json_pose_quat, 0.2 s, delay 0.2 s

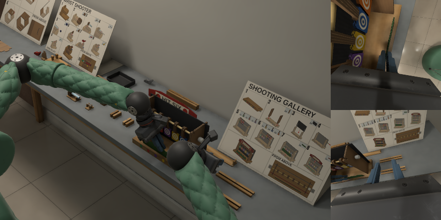R 692 -327 208, 82 -4 -57, -5 -100 0, 32. L 751 -59 62, 22 -38 -90, -97 5 -26, 5. Base. Camera -215 -821 1124, 64 50 -58, 64 -77 4
{"right": {"position": [0.692, -0.327, 0.208], "rotation": [0.012, 0.886, -0.025, 0.463], "gripper": 0.032}, "left": {"position": [0.751, -0.059, 0.062], "rotation": [0.047, 0.653, -0.723, 0.220], "gripper": 0.005}, "base": [0.000, 0.000, 0.000]}

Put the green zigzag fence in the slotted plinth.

{"left": {"position": [0.754, -0.059, 0.052], "rotation": [0.041, 0.651, -0.723, 0.228], "gripper": 0.020}}
